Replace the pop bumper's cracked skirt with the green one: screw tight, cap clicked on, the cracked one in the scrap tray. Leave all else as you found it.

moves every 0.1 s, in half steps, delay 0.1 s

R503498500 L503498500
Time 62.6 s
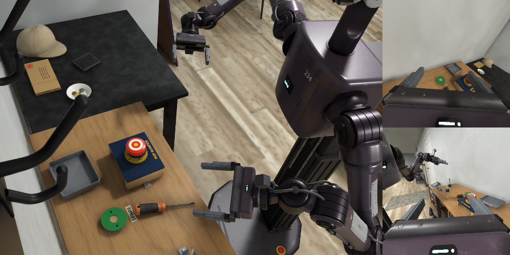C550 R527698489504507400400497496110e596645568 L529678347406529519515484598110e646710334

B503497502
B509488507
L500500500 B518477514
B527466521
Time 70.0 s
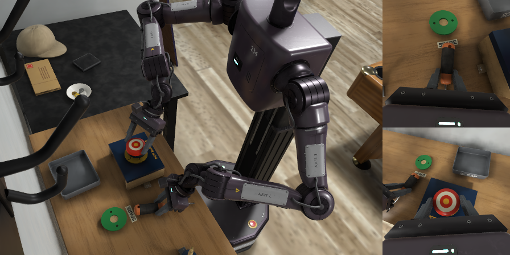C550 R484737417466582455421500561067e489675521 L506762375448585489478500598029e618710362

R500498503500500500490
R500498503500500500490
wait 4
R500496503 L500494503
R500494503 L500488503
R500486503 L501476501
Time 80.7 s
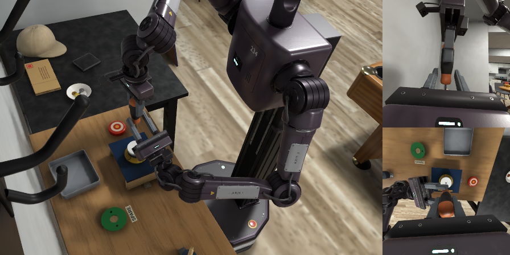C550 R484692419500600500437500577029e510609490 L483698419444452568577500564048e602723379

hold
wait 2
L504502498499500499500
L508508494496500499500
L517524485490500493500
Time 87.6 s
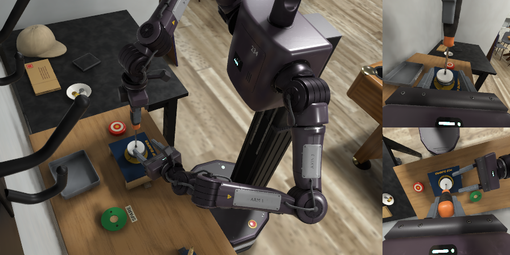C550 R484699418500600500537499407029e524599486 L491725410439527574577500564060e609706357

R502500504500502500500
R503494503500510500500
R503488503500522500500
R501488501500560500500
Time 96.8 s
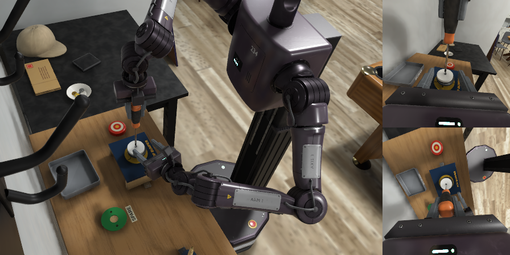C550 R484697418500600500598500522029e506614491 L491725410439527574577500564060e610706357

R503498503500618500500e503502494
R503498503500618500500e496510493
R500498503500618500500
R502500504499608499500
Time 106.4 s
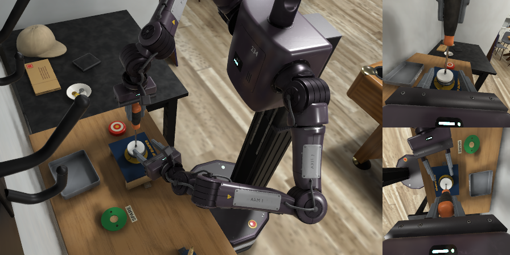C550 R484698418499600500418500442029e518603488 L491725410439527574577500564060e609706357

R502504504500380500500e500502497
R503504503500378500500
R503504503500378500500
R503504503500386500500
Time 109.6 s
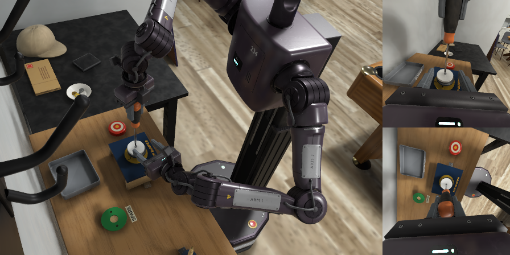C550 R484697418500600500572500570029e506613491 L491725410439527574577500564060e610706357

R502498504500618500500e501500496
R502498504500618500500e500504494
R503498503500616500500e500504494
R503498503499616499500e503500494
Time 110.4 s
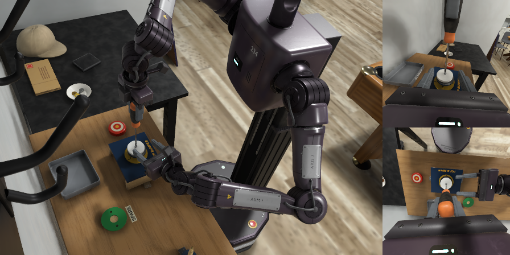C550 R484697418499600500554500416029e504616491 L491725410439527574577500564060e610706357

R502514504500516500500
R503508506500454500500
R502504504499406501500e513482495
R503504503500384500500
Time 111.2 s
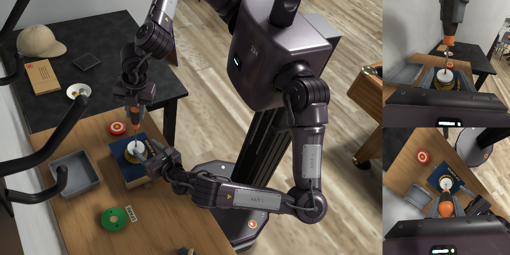C550 R484698418501600499600499494029e507613490 L491725410439527574577500564060e609706357

R503504503499378501500e528474491
R503504503500378503500
R503504503500378503500
R503504503501378501500
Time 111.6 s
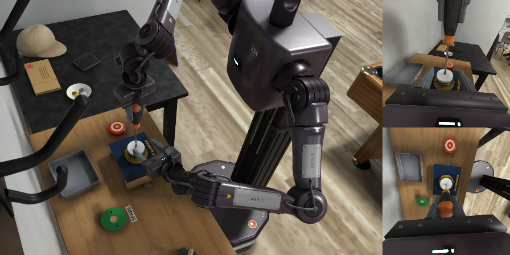C550 R484698418501600499567500574029e512607489 L491725410439527574577500564060e609706357

R502504504500378500500
R502504504499378501500e517490491
R502504504499380501500e506500494
R502504504499380501500e497506494
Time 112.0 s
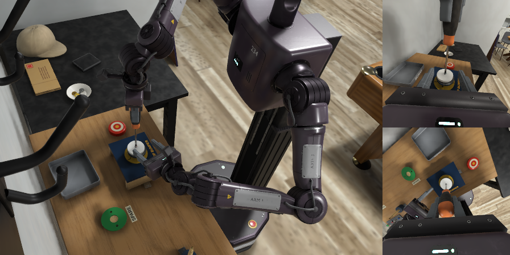C550 R484698418501600500484500599029e518603488 L491725410439527574577500564060e609706357

R500504503500378500500e496506496
R500504503500378500500e496504496
R502504504499380501500e496504499
R502504504499378501500e497504500
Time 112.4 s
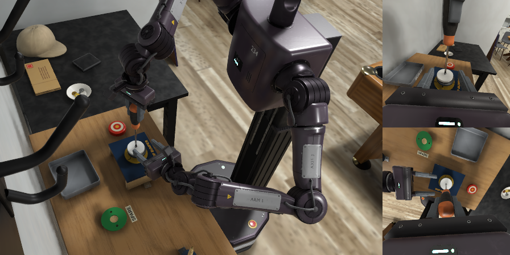C550 R484698418500600501413500549029e518603487 L491725410439527574577500564060e609706357

R500504503499378501500e497504497
R500504503500378500500e497504497
R501504501500380500500e497504497
R503504503500380500500e499502499
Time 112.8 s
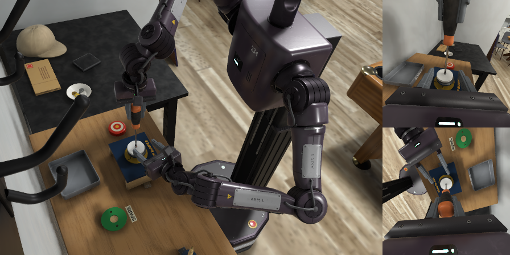C550 R484698418500600501407500462029e518603487 L491725410439527574577500564060e609706357

R503504503499378501500e501500499
R502504504500378500500e500502500
R502504504500378500500
R500504503500378500500
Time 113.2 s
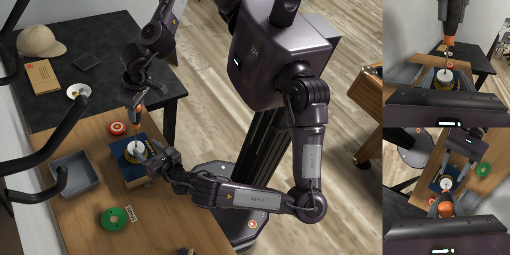C550 R484698418499600500472500404029e518602488 L491725410439527574577500564060e609706357

R503504503500388500500
R503504503500430500500
R503504503500472500500
hold
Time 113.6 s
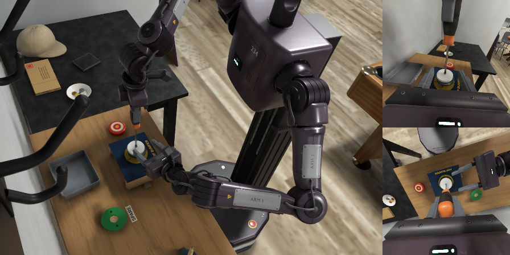C550 R484698418500600500534500406029e523600486 L491725410439527574577500564060e609706357

R502504504
R502502504500500500500
R502496504499506501500
R502488504499520501500
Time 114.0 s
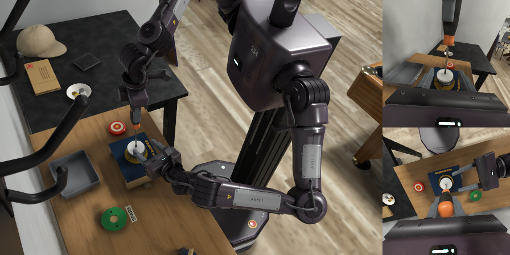C550 R484698418500600500535500406029e523600486 L491725410439527574577500564060e609706357

R502488504500558500500
R502492504500596500500
R503498503500614500500
R502498504499618499500
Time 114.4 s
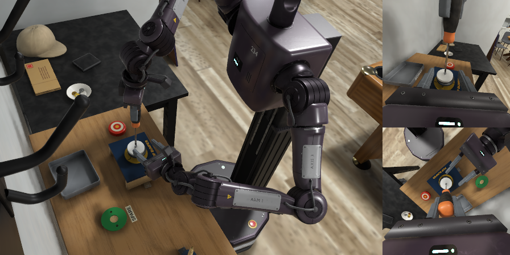C550 R484697418499600500483500401029e521601488 L491725410439527574577500564060e609706357

R502498504499616499500
R502498504500616500500
R503500503500616500500
R503500503500618500500
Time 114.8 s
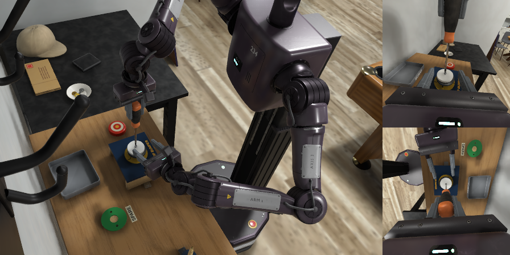C550 R484697418500600500413500451029e514605489 L491725410439527574577500564060e609706357

R502498504500616500500
R502498504500616500500
R503498503500616500500
R503500503500616500500e487518493
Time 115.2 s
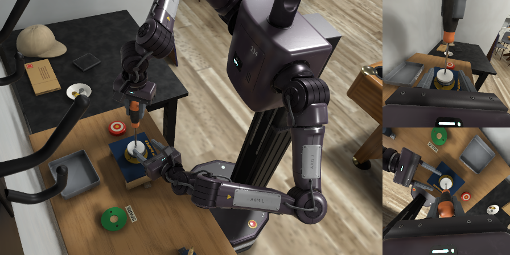C550 R484697418500600501407500537029e508611490 L491725410439527574577500564060e610706357

R502500504500618500500e497506494
R502498504500618500500e501500496
R503498503500618500500e500504497
R503498503500616500500e498506496
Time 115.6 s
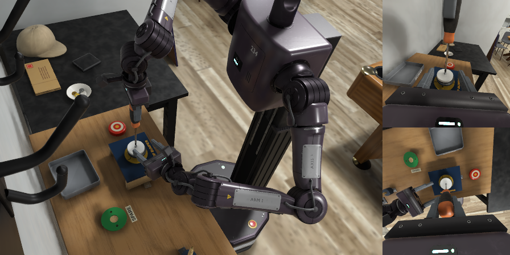C550 R484697418501600501470500595029e507613490 L491725410439527574577500564060e610706357

R502498504500616500500e500504497
R502498504500618500500e500502497
R503498503500618500500e499504499
R503498503499616499500e497506497
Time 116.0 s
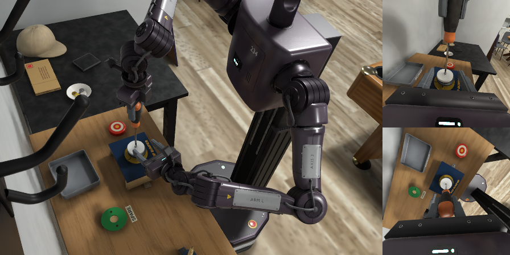C550 R484697418501600500555500583029e506613490 L491725410439527574577500564060e610706357

R502498504499616499500e499504499
R500498503500618500500e501500496
R501498501500618500500e500502494
R503500503500618500500e500504494
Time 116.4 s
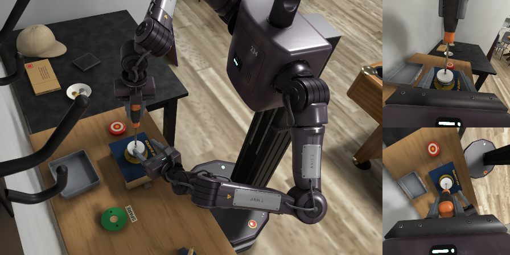C550 R484697418500600499599500510029e506613491 L491725410439527574577500564060e610706357

R502500504500618500500e501502496
R502498504500616500500e496508496
R503498503499616499500e496508496
R502500504499610499500
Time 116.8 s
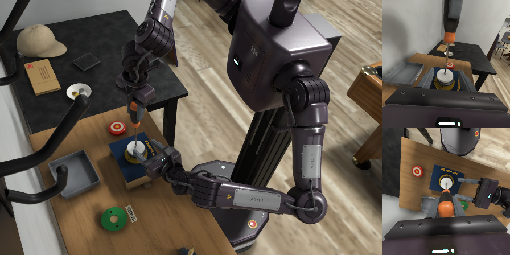C550 R484697418499600499571500429029e505614491 L491725410439527574577500564060e610706357

R502506504500568500500
R500512503500516500500
R503510503500456500500e508492494
R503504503499408501500e517480494
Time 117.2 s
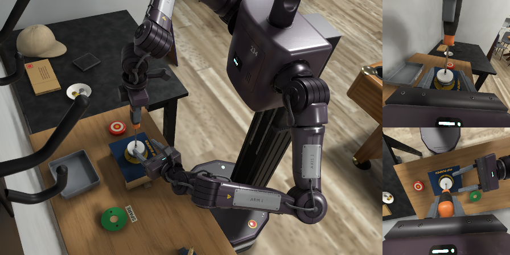C550 R484698418500600499542500409029e504616491 L491725410439527574577500564060e610706357

R503504503499386501500
R502504504500382500500
R500504503500382500500
R503504503501384501500
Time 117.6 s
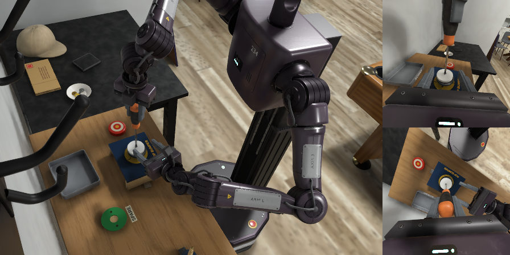C550 R484698418500600499595499470029e507612491 L491725410439527574577500564060e609706357

R503504503500384503500
R502504504499382501500e528478488
R502504504500382500500
R502504504500382500500
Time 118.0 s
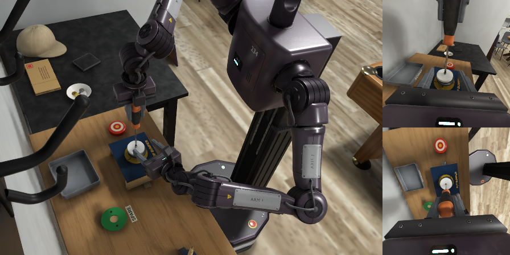C550 R484698418501600499585499553029e513607490 L491725410439527574577500564060e609706357

R502504504500382503500e512494490
R502504504499382501500e504500493
R502504504500382500500e498504493
R502504504500382500500e498504493
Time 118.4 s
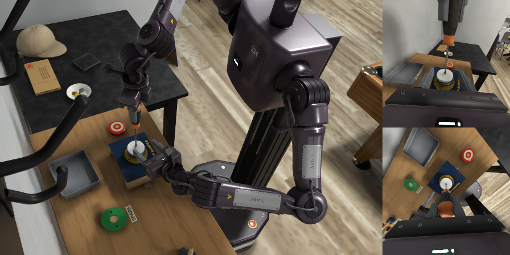C550 R484698418501600500514500599029e516604488 L491725410439527574577500564060e609706357

R502504504499382501500e497506494
R503504503499382501500e500504494
R503504503500384500500e501504493
R502504504500390500500e500504494
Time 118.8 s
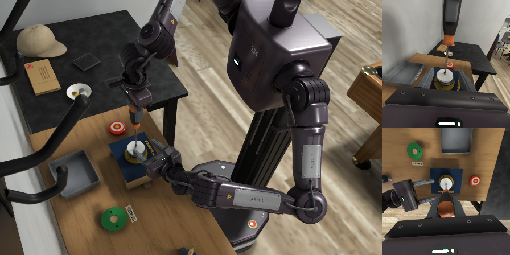C550 R484698418500600501433500574029e517604488 L491725410439527574577500564060e609706357

R502504504500430500500
R502504504500474500500
hold
hold
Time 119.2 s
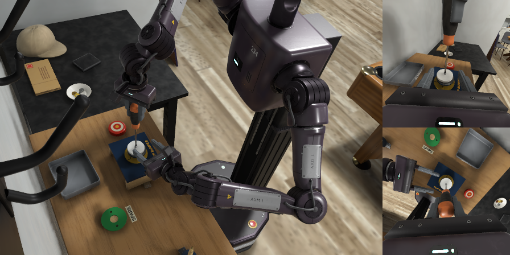C550 R484698418500600501409500541029e517604488 L491725410439527574577500564060e609706357

R502486504 L500496503
R502472504500504500500 L499492504503500503496
R502474504499526501500 L499482507510500510500
R503488503499548501500 L500476508517500517500
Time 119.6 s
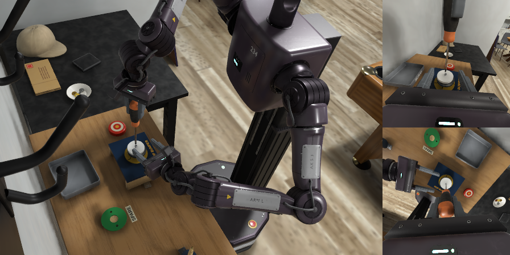C550 R484695418500600501410500544029e518602488 L491724410438525575577500564060e609707358

R503498503499560499500 L496468510523502519500
R502500504499558499500 L495464511526502522500e497528530
R502496504500536500500 L495462511527500523500
R502492504 L497464509527498523500
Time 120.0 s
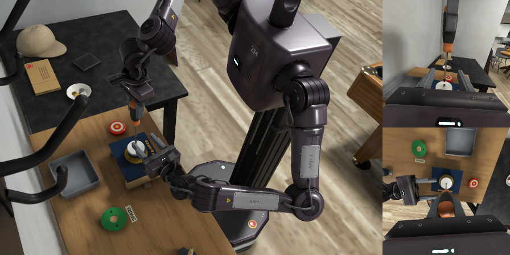C550 R484694418500600500436500577029e515604490 L489717412437502578578500563056e610711362

R504488504 L499464507527500523500
R504488504 L499464507527500521500
L496462510526500522500
L495462511525500521500
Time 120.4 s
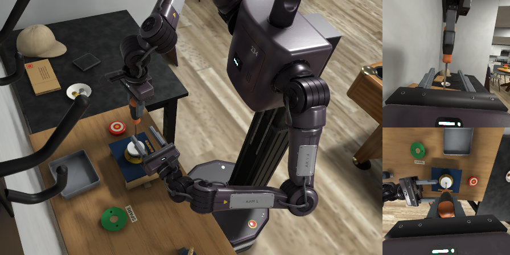C550 R485692418500600500437500578029e516604490 L489709413439475575577500563056e610716369

L489462517522500518500
R502498504 L485462522519500515500
L484466526514500511500
L485472524509500508500
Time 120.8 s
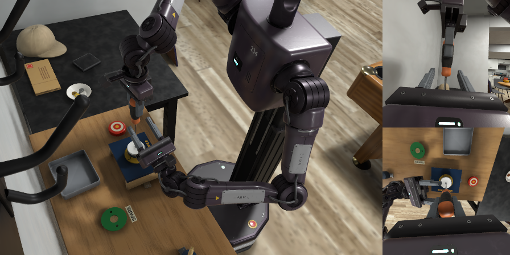C550 R484692419500600501437500578029e516604490 L486701416443456569577500563056e605721375

L491480519
L496490510501500501500
L500496506
hold
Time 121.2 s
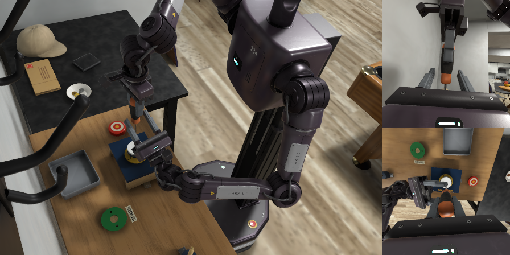C550 R484692419500600501437500578029e516604490 L483698419444452568577500563056e602723378

L502498504500500500460
L502498504500500500460
L500498503500500500460
hold
hold
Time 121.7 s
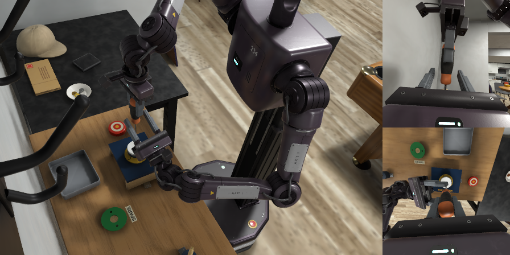C550 R484692419500600501437500578029e516604490 L483698419444452568577500563053e602723378

L503500503500500500460
L503500503500500500469
hold
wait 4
R502496504499502501535
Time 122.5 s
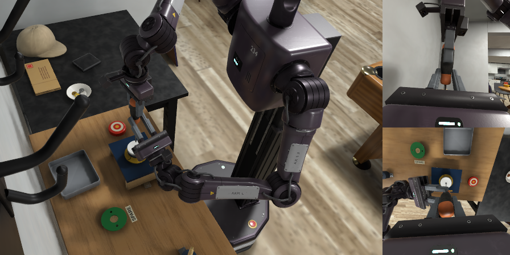C550 R484693419500600500437500577029e516604490 L483698419445452568578500563029e602723378

hold
R502498504500500500500
hold
hold
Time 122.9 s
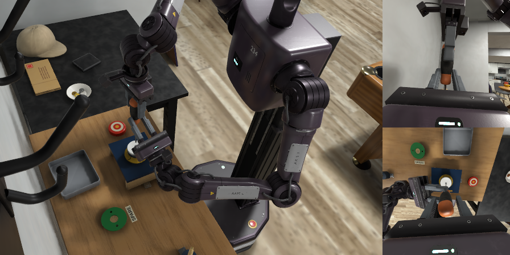C550 R484692419500600500437500578056e516603490 L483698419444452568577500563028e602723378

hold
R501496501 L502496504
R503494503
R502484504
R502470504
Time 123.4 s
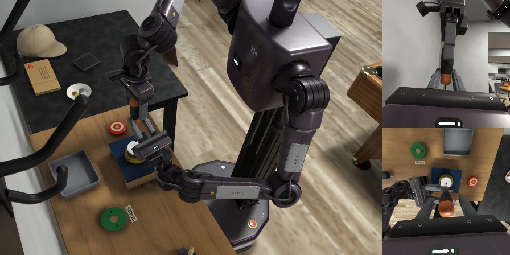C550 R484692418500600500437500578064e516603490 L483698419444452568577500563028e602723378

R502452504 L503498503
R502436504 L503500500497498497500
R502432504497500500500 L506504494496494493500
R502440507496498502500 L508508486495490485500
